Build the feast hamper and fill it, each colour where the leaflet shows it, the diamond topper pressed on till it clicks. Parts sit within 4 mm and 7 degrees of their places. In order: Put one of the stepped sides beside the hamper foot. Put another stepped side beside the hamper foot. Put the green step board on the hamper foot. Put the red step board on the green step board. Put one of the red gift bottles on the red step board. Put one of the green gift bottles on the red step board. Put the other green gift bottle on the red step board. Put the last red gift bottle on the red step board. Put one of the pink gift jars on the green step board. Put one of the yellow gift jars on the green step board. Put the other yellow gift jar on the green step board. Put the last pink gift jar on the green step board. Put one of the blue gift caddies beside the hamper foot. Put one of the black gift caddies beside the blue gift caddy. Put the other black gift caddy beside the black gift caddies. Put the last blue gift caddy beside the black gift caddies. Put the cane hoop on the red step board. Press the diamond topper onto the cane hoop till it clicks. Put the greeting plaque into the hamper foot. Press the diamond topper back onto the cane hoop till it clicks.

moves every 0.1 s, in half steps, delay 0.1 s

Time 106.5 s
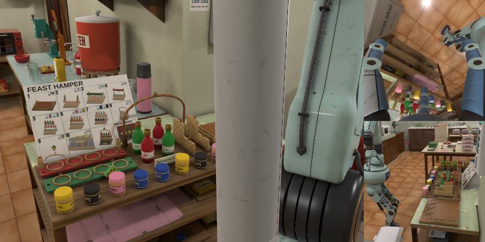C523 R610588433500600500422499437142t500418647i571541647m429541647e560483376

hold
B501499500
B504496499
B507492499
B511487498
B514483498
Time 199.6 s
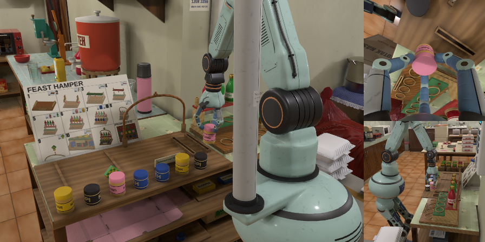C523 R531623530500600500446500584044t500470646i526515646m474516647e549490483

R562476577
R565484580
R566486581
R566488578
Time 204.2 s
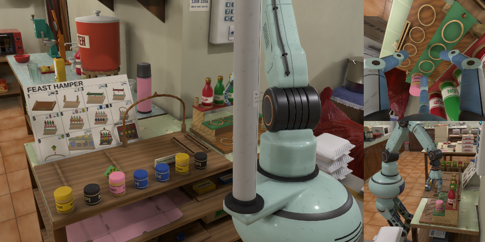C523 R561614566500600501446500584068t500458647i536521647m464521647e562497498

R436510418
R436510418
R435510415
R436508418
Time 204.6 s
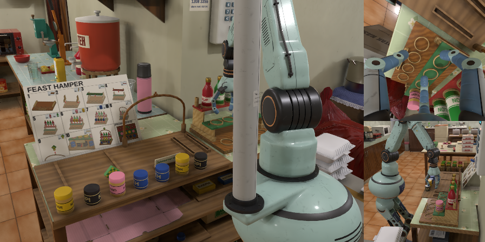C523 R547617548500600501446500584068t500458647i536521647m464521647e557491488

R435508417
R435510415
R436510418
R435510417
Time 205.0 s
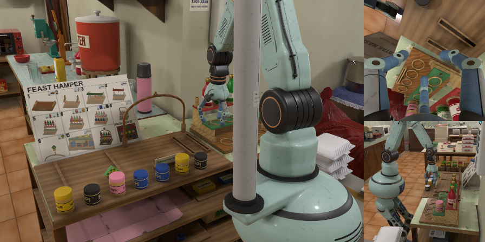C523 R533619530501600501446500584068t500458647i536521647m464521647e552487479

R435512417
R435512417
R436510418499498502500
R435510417
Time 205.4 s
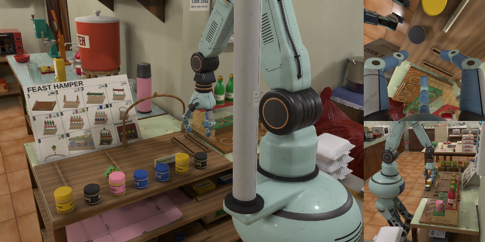C523 R519621512501600501446500584068t500458647i536521647m464521647e547486473

R439518422
R447526432
R463530454
R481530477
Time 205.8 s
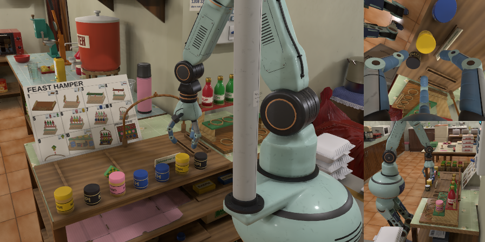C523 R506625495501600501446499584068t500458647i536521647m464521647e541487469

R493520492
hold
hold
hold
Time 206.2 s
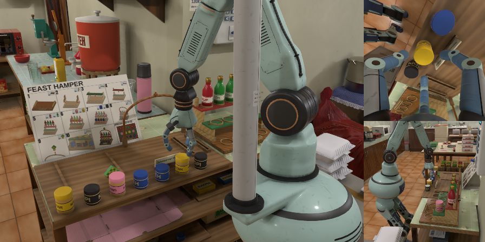C523 R503629492501600501446500584068t500458647i536521647m464521647e536489471

R501512503499500502500t500506500i495498500m505497500
R503524504
R503532504t500506500i495497500m505497500
R500532500t500507500i495497500m506497500
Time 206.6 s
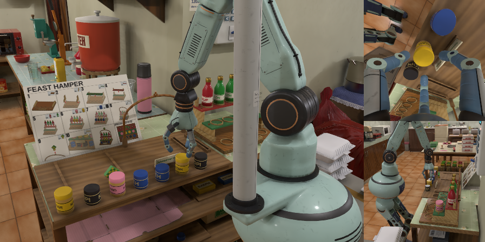C523 R503631492500600500446500584061t500462647i533520647m467519647e535490472

R500530500t500507500i495497500m506497500
R500524500t500507500i495497500m506497500
R500514500t500502500i495497500m506497500
Rt500503499i498499499m503499499
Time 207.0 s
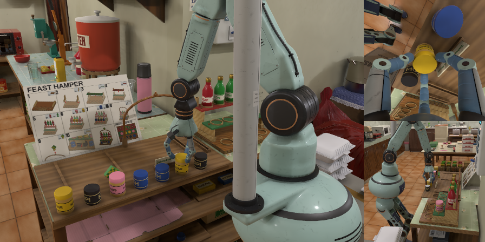C523 R504638492500600500446500584047t500469647i528516647m472516647e530494476

Rt500506498i495497498m506496497
Rt500510496i491494496m510494495
Rt500511496i488493496m512493495
hold
R500498500
R502484501m511493496
